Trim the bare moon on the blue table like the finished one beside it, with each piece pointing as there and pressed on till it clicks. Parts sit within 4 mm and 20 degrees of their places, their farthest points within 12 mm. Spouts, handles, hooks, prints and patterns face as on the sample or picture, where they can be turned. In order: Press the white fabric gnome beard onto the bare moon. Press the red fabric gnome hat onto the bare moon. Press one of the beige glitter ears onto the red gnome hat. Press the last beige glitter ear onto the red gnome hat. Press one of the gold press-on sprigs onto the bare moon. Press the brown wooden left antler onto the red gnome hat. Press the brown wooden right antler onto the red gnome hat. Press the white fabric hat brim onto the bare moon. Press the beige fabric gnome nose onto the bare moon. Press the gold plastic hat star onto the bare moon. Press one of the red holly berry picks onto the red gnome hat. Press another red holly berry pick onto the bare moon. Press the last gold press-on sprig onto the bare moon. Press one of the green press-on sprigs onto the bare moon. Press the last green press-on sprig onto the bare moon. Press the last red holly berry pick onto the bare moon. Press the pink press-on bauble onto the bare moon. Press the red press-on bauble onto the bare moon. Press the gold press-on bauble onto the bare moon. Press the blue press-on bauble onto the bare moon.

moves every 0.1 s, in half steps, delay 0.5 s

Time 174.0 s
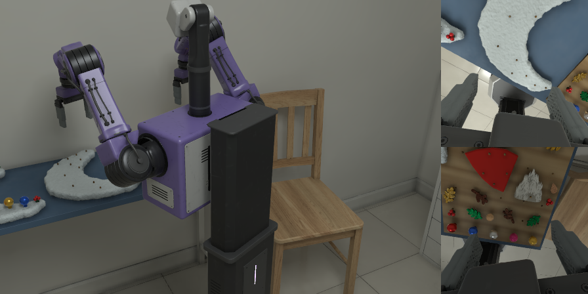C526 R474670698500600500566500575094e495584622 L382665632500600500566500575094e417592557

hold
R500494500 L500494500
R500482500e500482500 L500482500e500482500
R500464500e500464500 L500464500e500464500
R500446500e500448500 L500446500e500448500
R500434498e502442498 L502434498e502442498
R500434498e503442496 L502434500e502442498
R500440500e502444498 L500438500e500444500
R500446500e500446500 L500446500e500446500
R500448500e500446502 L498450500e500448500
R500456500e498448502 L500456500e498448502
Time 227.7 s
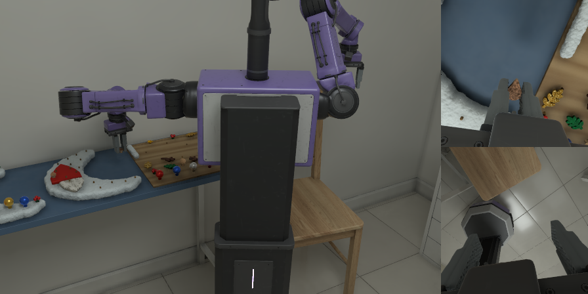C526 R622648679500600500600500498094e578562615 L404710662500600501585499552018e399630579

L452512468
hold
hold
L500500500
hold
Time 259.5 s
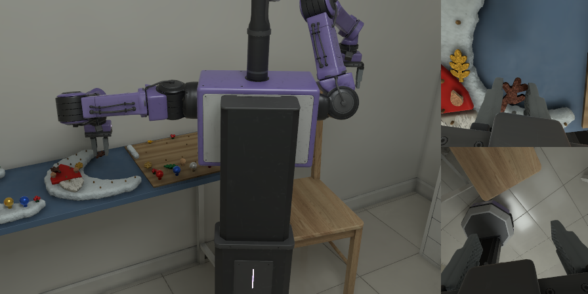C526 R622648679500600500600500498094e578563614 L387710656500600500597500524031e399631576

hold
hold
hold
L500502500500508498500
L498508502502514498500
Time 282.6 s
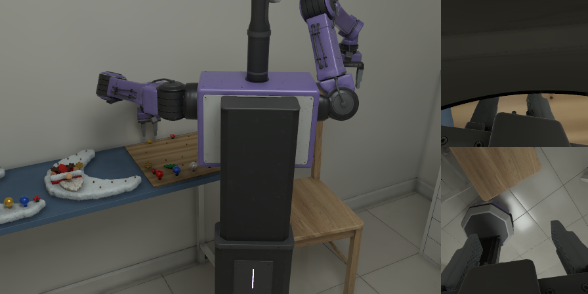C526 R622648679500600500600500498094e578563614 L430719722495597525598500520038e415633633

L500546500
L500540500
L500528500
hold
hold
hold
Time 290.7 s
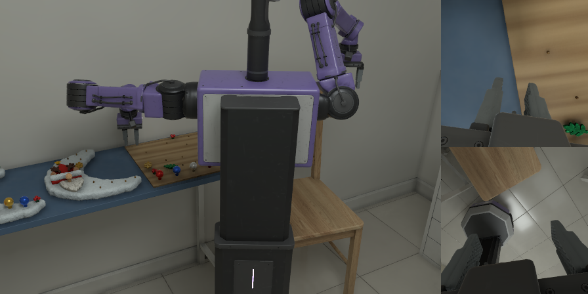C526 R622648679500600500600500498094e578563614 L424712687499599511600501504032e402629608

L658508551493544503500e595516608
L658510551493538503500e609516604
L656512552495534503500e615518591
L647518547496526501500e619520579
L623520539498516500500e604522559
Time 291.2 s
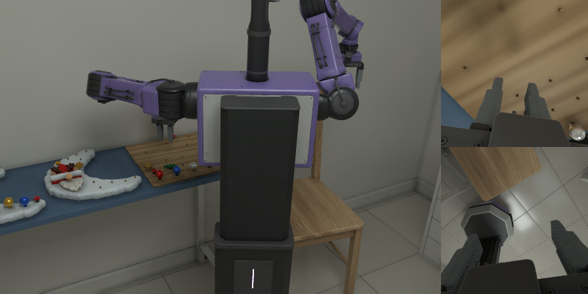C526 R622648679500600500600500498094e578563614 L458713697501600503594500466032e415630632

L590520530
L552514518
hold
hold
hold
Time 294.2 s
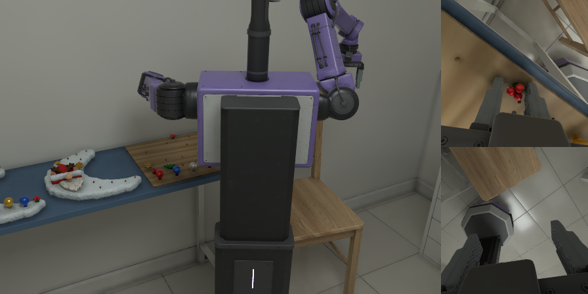C526 R622648679500600500600500498094e578563614 L499727711500600500581500442021e447640654

L492452497
L454438483500504500500
L408444466500506500500e405464457
L366458451500510500500e381470435
L346470446500512500500e379478421
L339480443498516500500e385486407
L337484440498518500500
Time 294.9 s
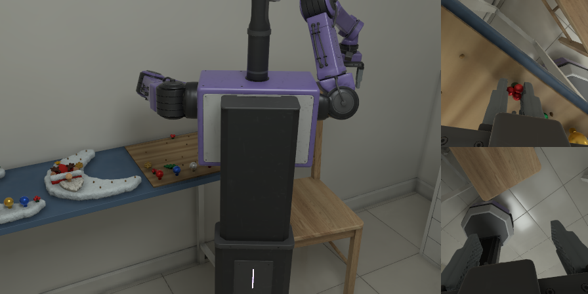C526 R622648679500600500600500498094e578563614 L497722710500600500581500442020e443637653

L337486440498518502500
L337488440500518502500
L337490440500520502500e430494390
L337494440500522500500e440496390
L337494440498522500500e452500391
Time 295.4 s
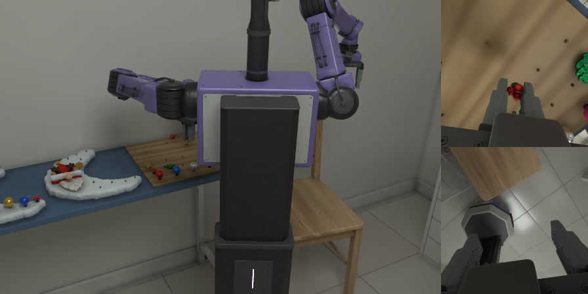C526 R622648679500600500600500498094e578563614 L467715700500600501575500434020e419632637

L339494441498520500500
L339496441500520502500
L339498441500520502500
L339498441500518502500
L339498443500518500500
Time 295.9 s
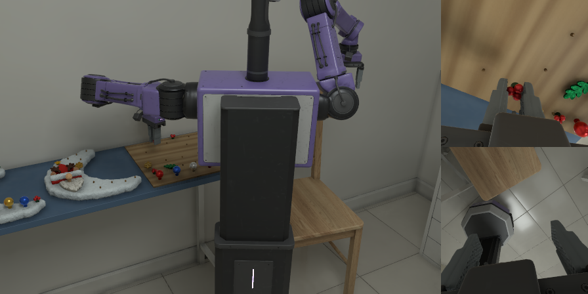C526 R622648679500600500600500498094e578563614 L434713688501600501565500424020e404630614

L339500443500516500500
L339504443500516500500
L343506441500514502500
L349510444500512502500
L376512454
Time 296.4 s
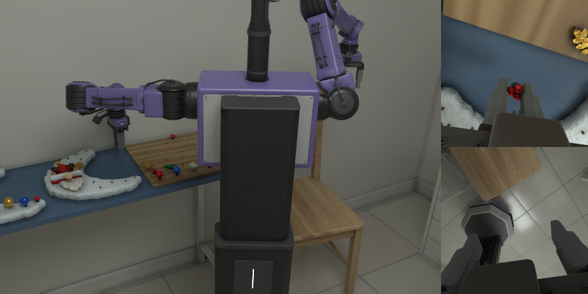C526 R622648679500600500600500498094e578563614 L400712676500600500554500416020e399630597

L406516467
L446512482
hold
hold
L500500500
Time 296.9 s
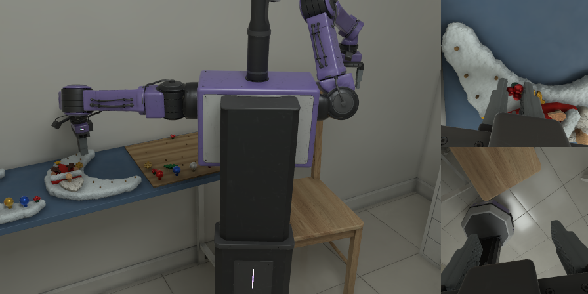C526 R622648679500600500600500498094e578563614 L368714664501600500546500411020e399630592

hold
hold
L500512498500496500500
L498524498500494500500
L498530498500494500500
L500528500
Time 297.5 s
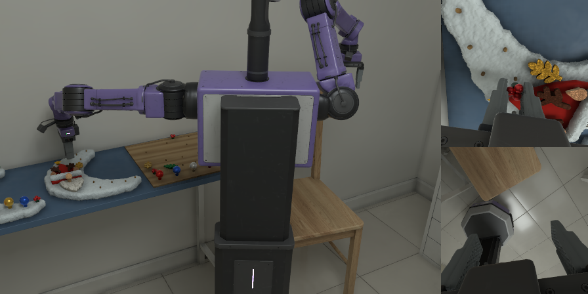C526 R622648679500600500600500498094e578563614 L361715662500600500546500411020e399630594

L502524500
L500518500
L500512500
hold
hold
hold
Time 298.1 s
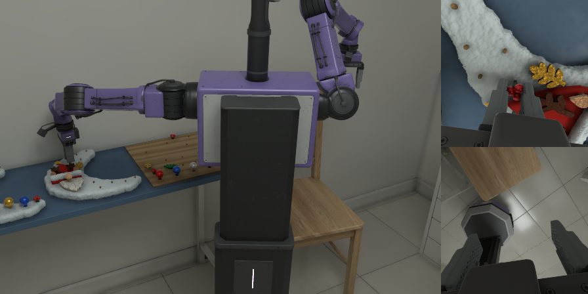C526 R622648679500600500600500498094e578563614 L361720662500600500548500412020e399631596

L500514500
L500524500
L500526498
hold
hold
hold
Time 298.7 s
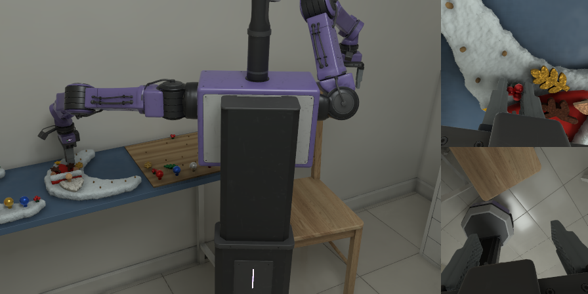C526 R622648679500600500600500498094e578563614 L361722662500600500548500412020e399631597

L500512498
L500504498
L500500500
L500500500498500500510
L500500500500500500505
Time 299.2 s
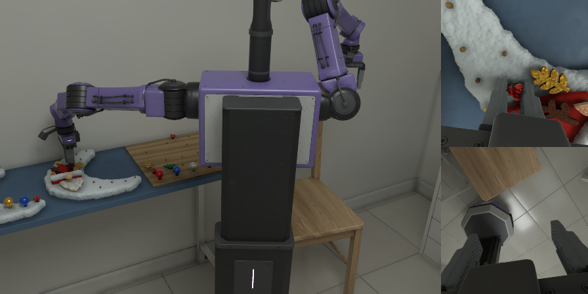C526 R622649679500600500600500498094e578563614 L361722662499600501548501412020e399631597

hold
hold
L502496500
L502476500
L507454505500498498500
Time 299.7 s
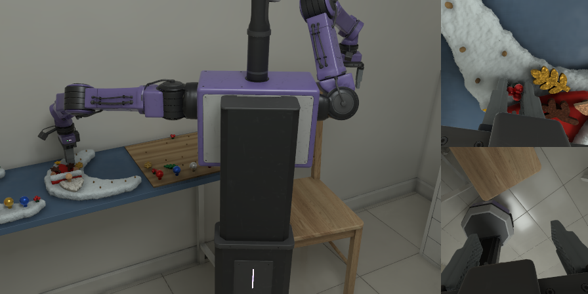C526 R622648679500600500600500498094e578563614 L361722662500600500548500412030e399631596

L540444530501486496500
L580448559501472494500
L616464587503458494500
L632478601505448493507
L637490606507438491500
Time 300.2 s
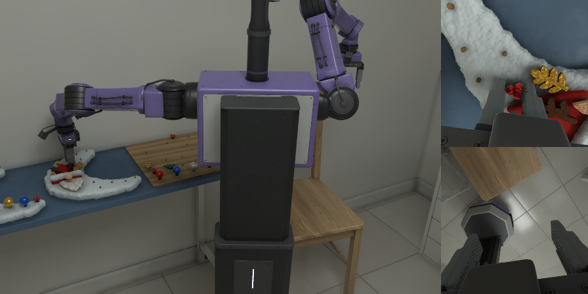C526 R622648679500600500600500498094e578563614 L361719662500600501548501413025e399630595

L639496607510432489500
Re498500500 L637498606511426492500e513504561
L637500608511424492500
L637502608513420492500
L637506608515420494500
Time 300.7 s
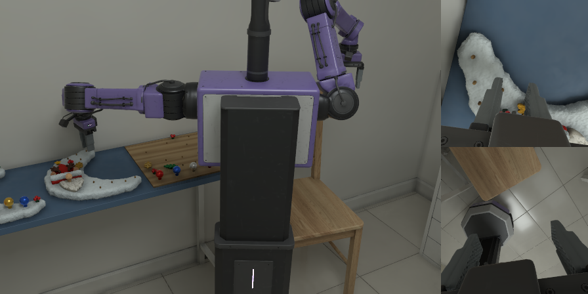C526 R622648679500600500600500498094e578563614 L382712678504600504571500430032e400629599

L635506608515422496500
L633508606514426498500e549504599
L631508607514430500500e563506605
L631512605514434500500e575510607
L629516605512442502500e591510607
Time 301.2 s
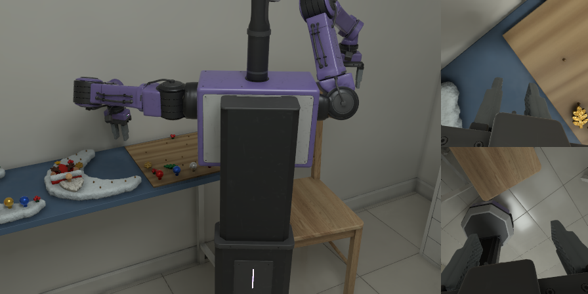C526 R622648679500600500600500498094e577563614 L411712701504599515597500478032e404630614

L624522598510454502500
L603524581506470501500
L578524559504484501500
L543516533
hold
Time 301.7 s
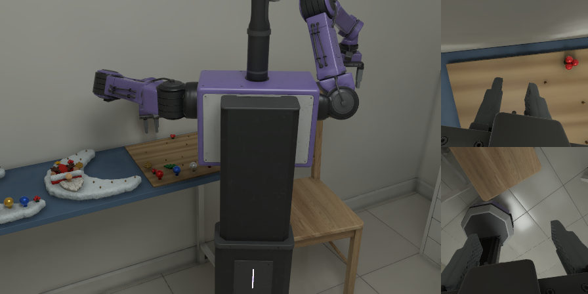C526 R622648679500600500600500498094e577563614 L439714723495597523596499527032e417631635

hold
hold
L498500500
hold
L498508500500498502500
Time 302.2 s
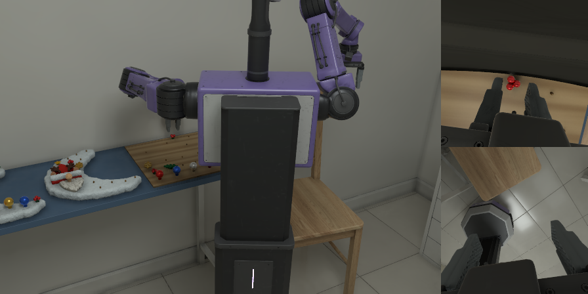C526 R622648679500600500600500498094e578563614 L455718734491596525592499539032e432634648

L498520500500494502500
L498534498500492502500
L498544500
L500542500
L498532500
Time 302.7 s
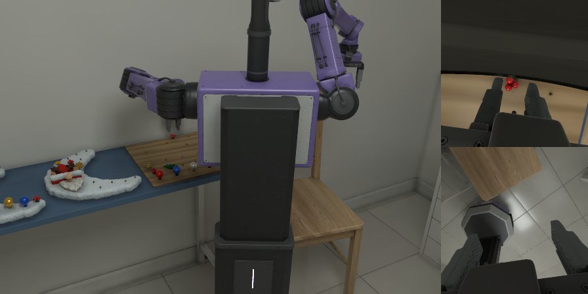C526 R622648679500600500600500498094e578563614 L454719734490596525592499540032e432634648

L500518500e504518501
L500510498e500512498
hold
hold
L500500500
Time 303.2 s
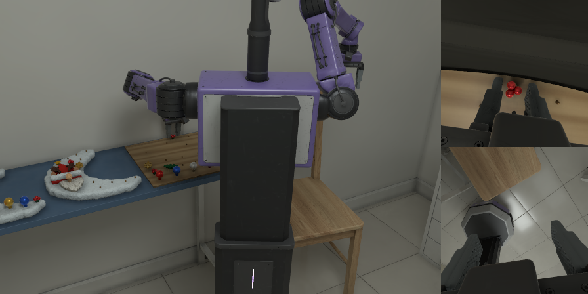C526 R622648679500600500600500498094e578563614 L454726734489596524590500543032e435637649

L500500500500500500468
hold
hold
hold
hold
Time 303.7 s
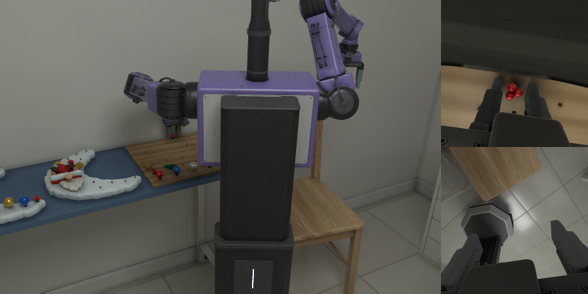C526 R622648679500600500600500498094e578563614 L454728734489596524590500543032e436639649

hold
L500474500
L493448495500502500500
L453434475500506500500
L411438450500512500500e410462440
L372454427498516500500e392472412
L355466417498520500500e394482399
L348478412498524500500e404490390
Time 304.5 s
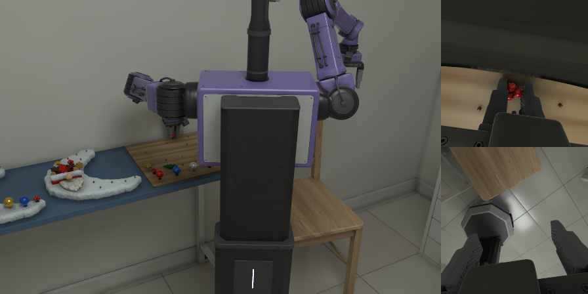C526 R622648679500600500600500498094e578563614 L454726734489596525590500543020e434637649

L346482411500528500500
L348486412500530500500
L348488412500530500500
L347492414500528502500
L347496414500528502500
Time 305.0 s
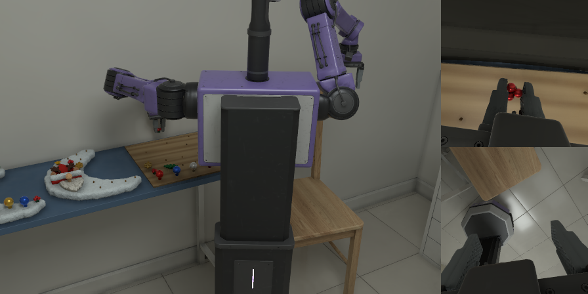C526 R622648679500600500600500498094e578563614 L433715723491596525594500534020e414631632

L347498414500526502500
L350500412498526500500
L350504412498522500500
L357508417500520500500
L379516431
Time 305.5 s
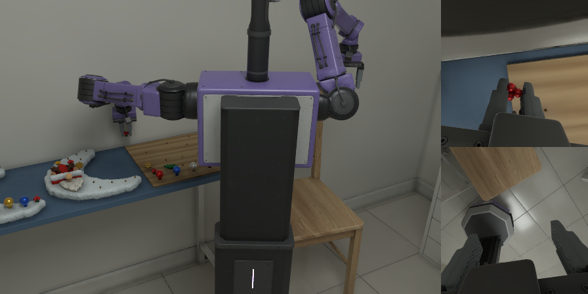C526 R622648679500600500600500498094e578563614 L401712705496596527599500513020e402630610

L409518449500508502500
L448514472
L476508486
L494502497
hold
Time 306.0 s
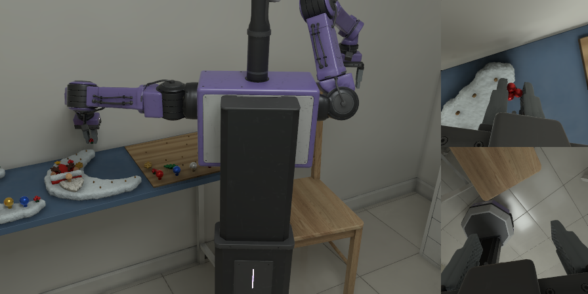C526 R622648679500600500600500498094e578563614 L371713687501596527600499497020e400630600

hold
hold
hold
L502500500
hold
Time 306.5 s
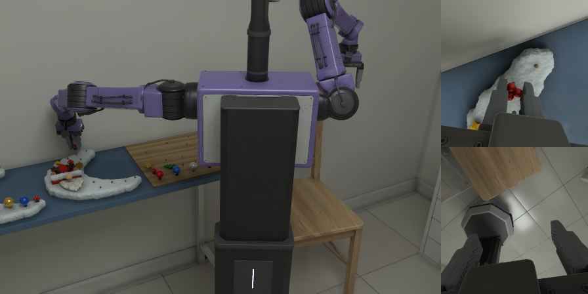C526 R622648679500600500600500498094e578563614 L361715682501596526600500494020e400631601

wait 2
L502512498
L502522498502502500500
L502530500
L502528500
L502522500
L500516500
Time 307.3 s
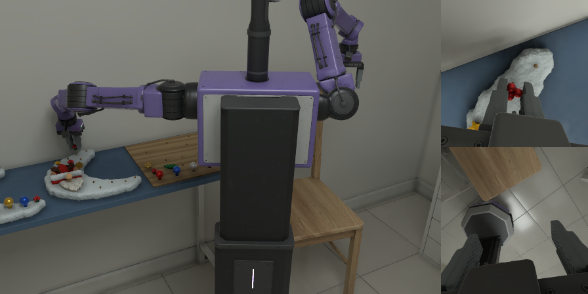C526 R622648679500600500600500498094e578563614 L361716682501596526600500494020e400631601

L500510500
hold
hold
hold
L500514500
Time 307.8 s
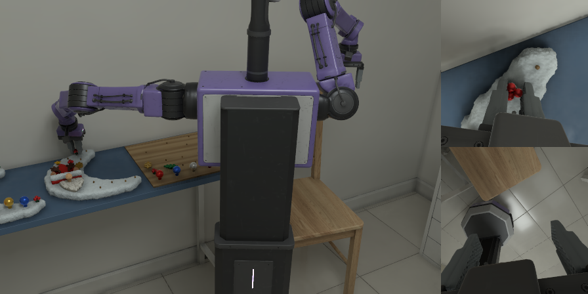C526 R622648679500600500600500498094e578563614 L362721682501596527600501493020e400632603

L500524500
L500526500
L500524498498500500500
hold
hold
hold
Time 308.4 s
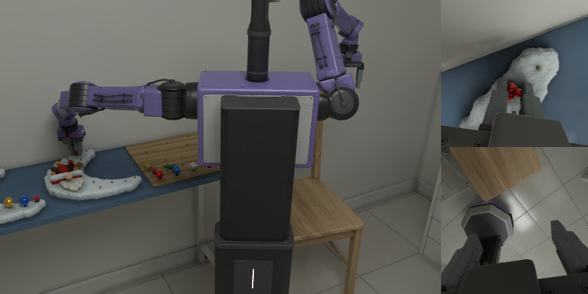C526 R622648679500600500600500498094e578563614 L362722682501596528600500494020e401632604

hold
L500512498
L500502498
L500500498
L500500500498500498510
L502500500498500500509
L502498500
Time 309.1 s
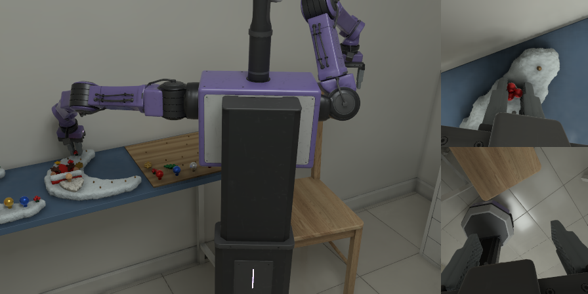C526 R622649678500600500600500498094e578563614 L362722682501596528600501494020e401632604

L502498500500500500500
L500494500
L500474500
L509452497
L550442490496498499500
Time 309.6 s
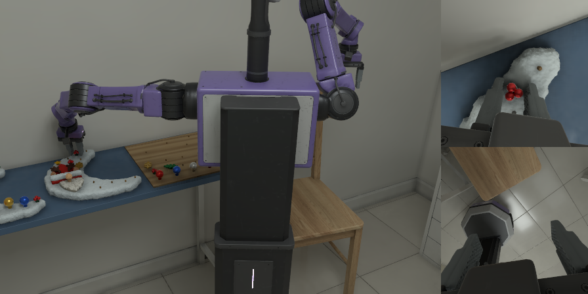C526 R622648679500600500600500498094e578563614 L362722682501596527600500494029e401632604

L596448479490496500500
L640464471484492500500
L661480468480490499511e494494446
L669494465478488499500e496494471
L672504464476488498500e497494491
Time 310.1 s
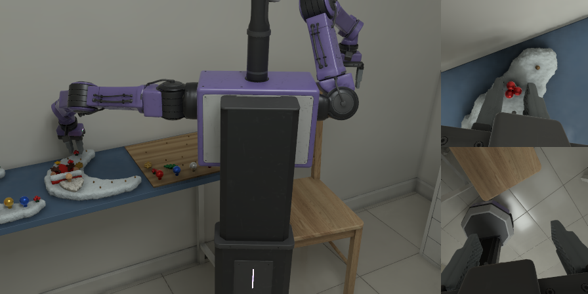C526 R622648679500600500600500498094e578563614 L362718682502596527600500494029e400631599

L672512462476486498500
L672516462476486496500
L672520464478488497500
L663526467482490497500
L634532472486494498500
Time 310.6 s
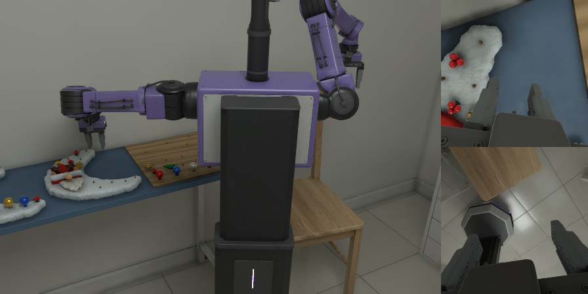C526 R622648679500600500600500498094e578563614 L391712676500599516600500500040e399629589

L598534479
L557524487
hold
hold
hold
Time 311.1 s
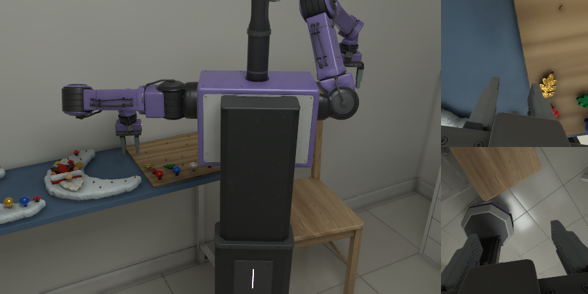C526 R622648679500600500600500498094e578563614 L426715669500600501600500509040e399630596

hold
hold
L500514502
L500530502502498500500
L502542502
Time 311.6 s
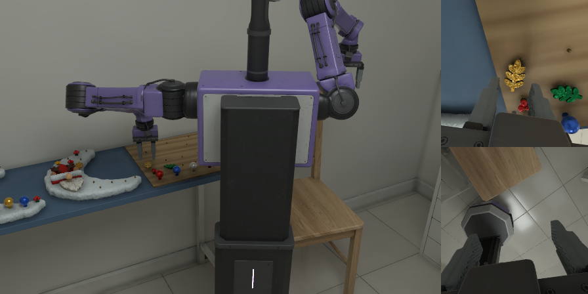C526 R622648679500600500600500498094e578563614 L435719666501600499600499510040e400630599

L500546500
L500538502
L500528500
hold
hold
hold
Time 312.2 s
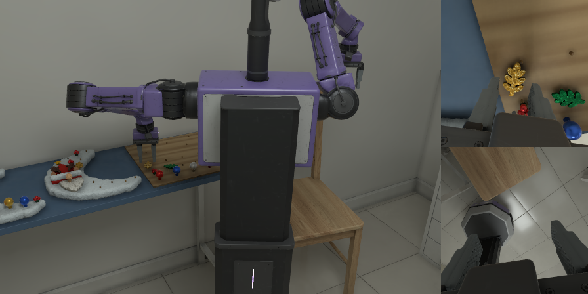C526 R622648679500600500600500498094e578563614 L436724667501600499599499511040e400631601

hold
L500500500500500500460
hold
hold
hold
